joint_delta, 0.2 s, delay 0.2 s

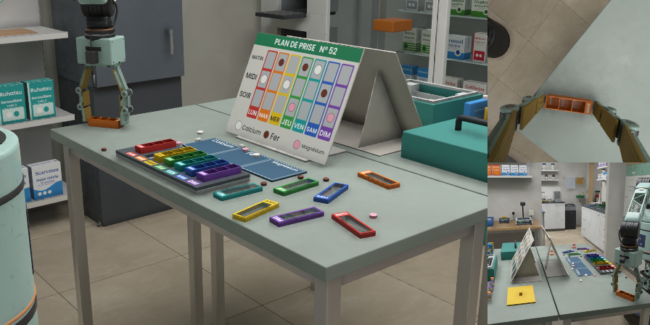R joints -50 74 46 0 60 19, 716 816 31, 0 0 -100, 51 -86 0, 118. Torso joints 262. Base. Camera -242 -1112 546, 58 76 -30, 79 -61 -1

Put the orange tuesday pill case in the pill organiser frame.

R500500499500502500479 B500500500
